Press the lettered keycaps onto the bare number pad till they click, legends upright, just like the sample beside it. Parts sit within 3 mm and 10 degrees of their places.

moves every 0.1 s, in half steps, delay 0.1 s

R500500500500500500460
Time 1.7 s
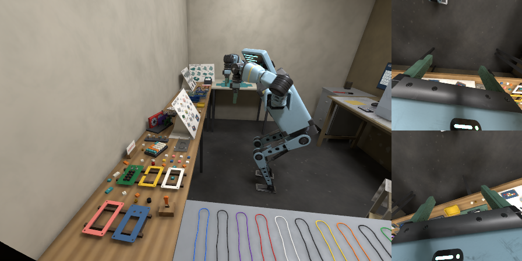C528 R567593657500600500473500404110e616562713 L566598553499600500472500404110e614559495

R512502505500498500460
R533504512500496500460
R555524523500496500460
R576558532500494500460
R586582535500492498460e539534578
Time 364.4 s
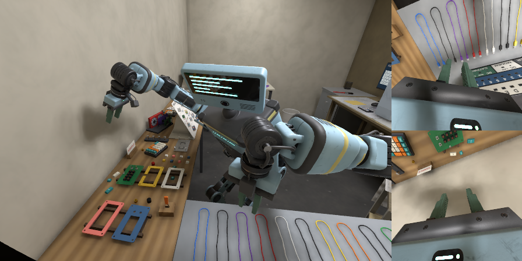C528 R404578426456589512474500403045e453557488 L531600330500600500579500439026e605563334

R474614505495510484500
R474626507495510484500
R474628507493510484500
R476626505493510484500
R476628505495510484500e476558507
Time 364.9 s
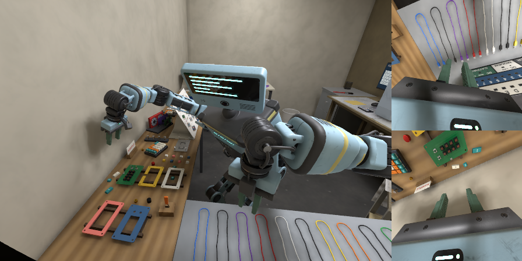C528 R397609428469595511465500406045e443572492 L530600330500600500579500439026e605563334

R476628507493510486500
R476622507493510486500
R480604505495508488500
R486582503496506492500
R492556502
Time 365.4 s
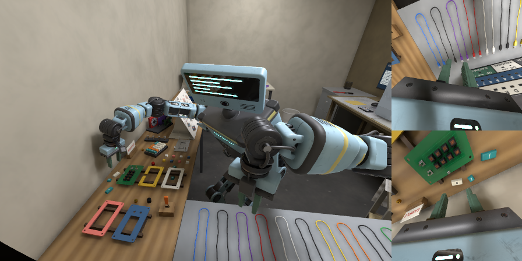C528 R391642429484598508457501410045e437589492 L530600330500600500579500439026e605563334

R494534502498502498500
R496516500
R500508500
hold
hold
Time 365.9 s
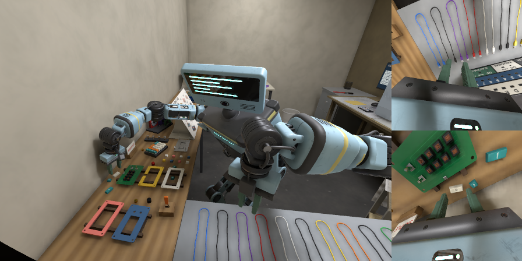C528 R389652430486599507455500411045e436594492 L530600330500600500579500439026e605563334

hold
hold
R498518502505500510500
R496534502509500518500
R494536502507500514500
R494528502
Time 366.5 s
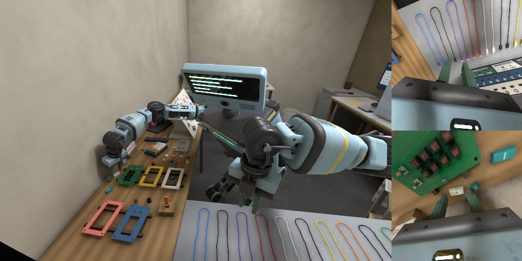C528 R389656430478597511455500411045e436594492 L530600330500600500579500439026e605563334

R498518502
R498508502
hold
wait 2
R500504500502500500460
R500504500502500500460
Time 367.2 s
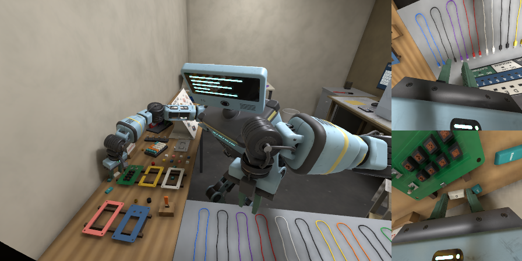C528 R388659430477597511455499411045e436596492 L530600330500600500579500439026e605563334

R500504502500500498461
hold
R500496502
R504482500502500500500
R510464495
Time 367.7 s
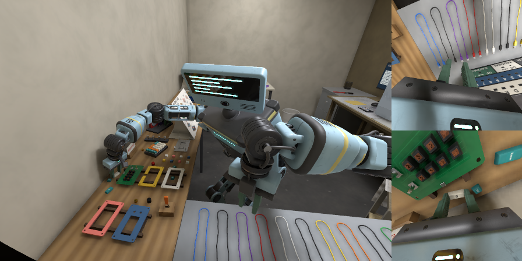C528 R388659431477597511455500411036e436596492 L530600330500600500579500439026e605563334

R518452491
R531436486
R549418479e512448499
R563408474
R572408472
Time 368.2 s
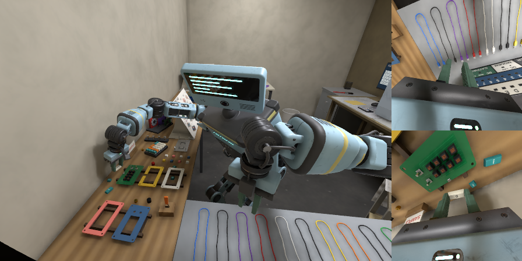C528 R395644427477597511455500411036e438587493 L530600330500600500579500439026e605563334

R574412470
R576414470500502500500
R580418467
R582420467
R584424467
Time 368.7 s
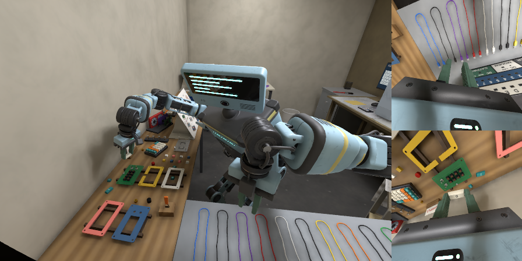C528 R416619419476597511455499411036e443574489 L530600330500600500579500439026e605563334

R586426465e538452466
R588428463
R590432463
R584442467
R570456472
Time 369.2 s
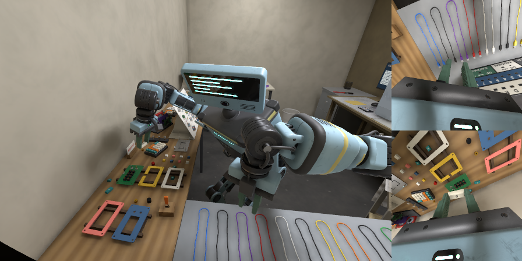C528 R441599410477597512455500411036e454562479 L530600330500600500579500439026e605563334

R551472479
R533484486
R518492493500502500500
hold
hold
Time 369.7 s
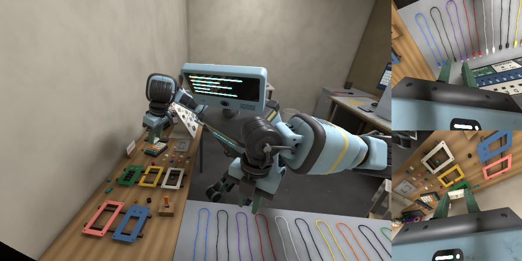C528 R454591405477597512454500411036e460558473 L530600330500600500579500439026e605563334

hold
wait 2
B498498499
B494494498
B489490497
B485486495
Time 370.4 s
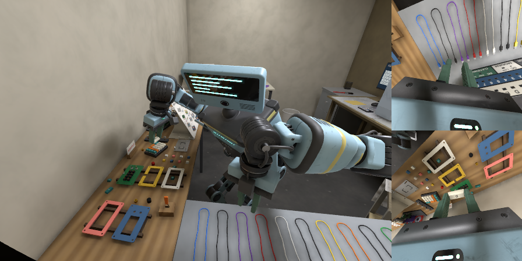C528 R454592407477597512454500411036e461558474 L530600332500600500579500438026e605563336

B482482494
B479478493
B475475492
B472473491
B469470490
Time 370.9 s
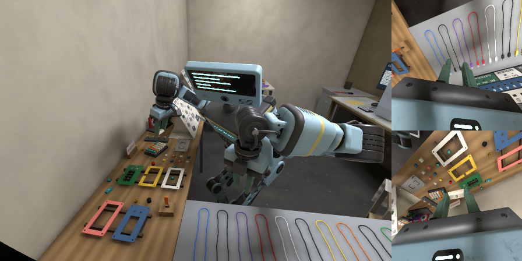C528 R456591426477597513451500413036e464558492 L530600349501600500577500436026e605563349

R502500500 B467468489
B465466488
B463465488
B462464488
B462463487
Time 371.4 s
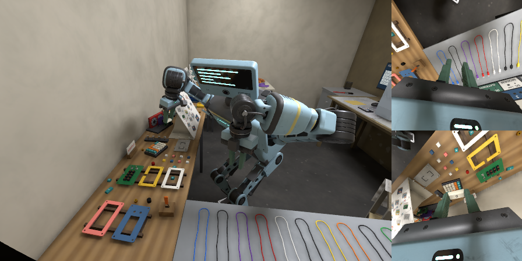C528 R461591457478597514448500415036e472558521 L532600377501600500574500433026e606563373

B462463487
B462463488
B463464488
B465466488
B467468489
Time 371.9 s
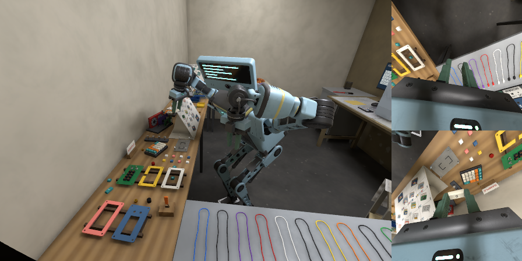C528 R468591491478597515444500417036e482558555 L535600408500600500571500429026e609563400

B469469490
B471472490
B474475491
B477478493
B481481494
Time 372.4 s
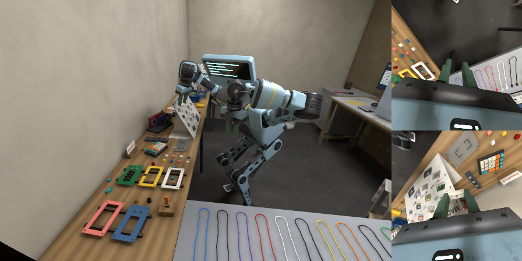C528 R475591517479597515440500420036e491558581 L538600431500600500568500427026e612563422

B485485495
B489489496
B493493498
hold
hold
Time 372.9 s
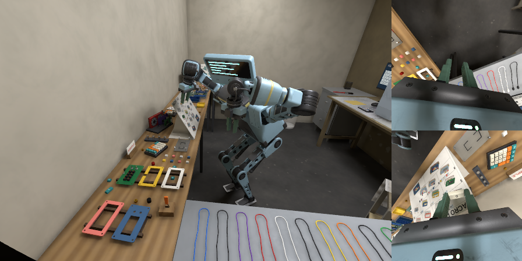C528 R477591527479597516439500421036e495558593 L540600440500600500567500426026e613563431

hold
hold
hold
R492494504496512494500
R485488513489528489500
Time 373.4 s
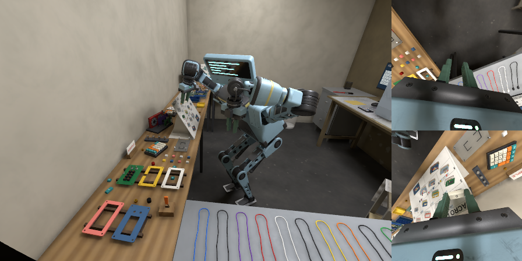C528 R477591527480597516439500421036e495558593 L540600440500600500567500426026e613563431

R474484532483544485500
R467480552481556485500
R462480568481564487500
R462482574483566491500
R463484580486566495500
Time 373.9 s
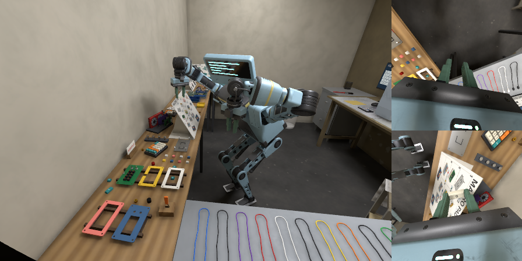C528 R469586540498600505408500460036e491559604 L540600440500600500567500426026e613563431

R463486586488566497500e497496592
R463490592490566499500e503496592
R463494596492568500500e507502590
R465500596496568502500e507512586
R465504596498566502500e503522578
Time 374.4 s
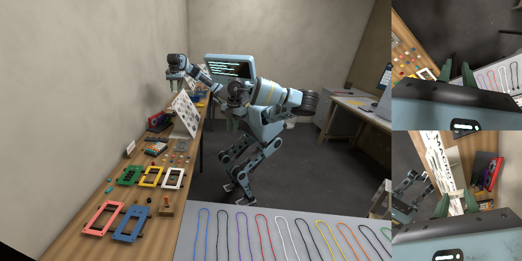C528 R459584565499600494403500524036e490559629 L540600440500600500567500426026e613563431

R468510598500566500500e506524574
R468516600502566500500
R470520600504564498500e510528564
R474526600504562496500e503536558
R476538600506562494500
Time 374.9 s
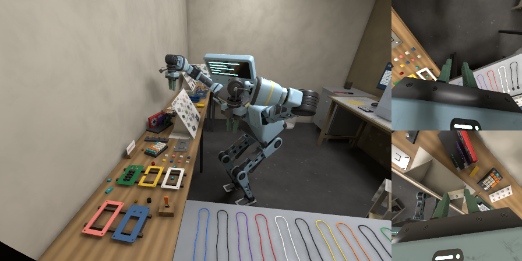C528 R450587592497600496436501576036e492565649 L540600440500600500567500426026e613563431

R477548595508560492500
R479558591507558488500
R483568587505554486500
R489580581503548484500
R492588571503544482500
